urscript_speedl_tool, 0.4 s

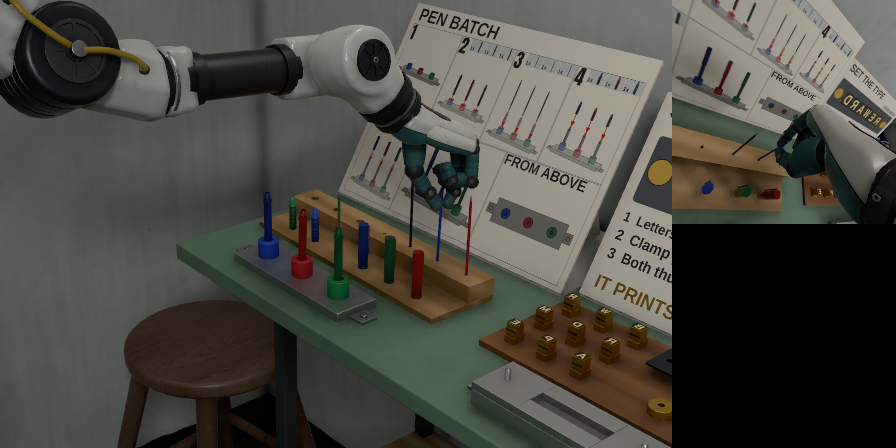R 126 470 1139, 8 100 3, 92 -9 38, 0, tips 16 43 121, 18 58 125, 6 44 74, -9 40 66, -21 39 60. Base. Camera 579, 0 40 92, 100 0 0

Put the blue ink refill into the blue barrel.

speedl(in_tool([-0.001, 0.002, -0.034, 0.00, 0.00, 0.00]), a=5)
rq_move(255)
set_thumb([-0.002, 0.004, -0.002])
set_index([0.000, 0.000, 0.000])
set_middle([0.000, 0.000, 0.000])
set_ring([0.000, 0.000, 0.000])
set_little([0.000, 0.000, 0.000])
set_base([0.000, 0.000, 0.000])
